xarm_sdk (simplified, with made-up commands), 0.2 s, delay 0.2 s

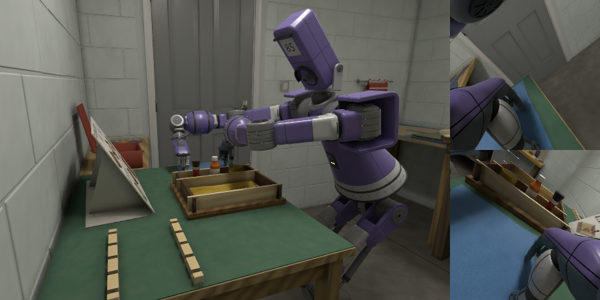R 591 -279 14, 0 0 -100, -8 100 0, 39, tips 16 10 124, 15 83 125, 6 44 74, -10 40 66. L 386 -300 15, 0 0 -100, -9 100 0, 39, tips 15 -10 125, 15 -83 125, 6 -44 74, -10 -40 66. Base. Camera 697 925 395, -23 -94 -23, -97 23 1
right.set_servo_cartesian([590.8, -279.5, 14.3, 180.0, 0.1, -175.2])
right.set_gripper_position(342)
right.move_thumb(15.6, 9.8, 124.0)
right.move_index(14.9, 83.1, 124.8)
right.move_middle(6.2, 43.8, 74.3)
right.move_ring(-9.8, 39.9, 66.3)
left.set_servo_cartesian([386.0, -300.0, 14.8, 180.0, 0.2, -174.7])
left.set_gripper_position(342)
left.move_thumb(15.1, -10.0, 124.5)
left.move_index(14.7, -83.4, 125.4)
left.move_middle(6.2, -43.9, 74.3)
left.move_ring(-9.9, -40.1, 65.7)
base.move(0.0, 0.0, 0.0)

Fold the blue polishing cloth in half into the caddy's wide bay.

right.set_servo_cartesian([590.6, -279.1, 8.2, 180.1, 0.2, -175.2])
right.set_gripper_position(341)
right.move_thumb(15.3, 9.6, 124.9)
right.move_index(14.9, 82.9, 125.8)
right.move_middle(6.2, 43.8, 74.4)
right.move_ring(-9.8, 39.9, 66.4)
left.set_servo_cartesian([386.4, -299.3, 9.6, 179.6, 0.2, -174.8])
left.set_gripper_position(339)
left.move_thumb(15.1, -10.2, 124.5)
left.move_index(14.7, -83.0, 125.5)
left.move_middle(6.2, -43.9, 74.4)
left.move_ring(-9.9, -40.1, 64.9)
base.move(-0.1, 0.0, 0.0)
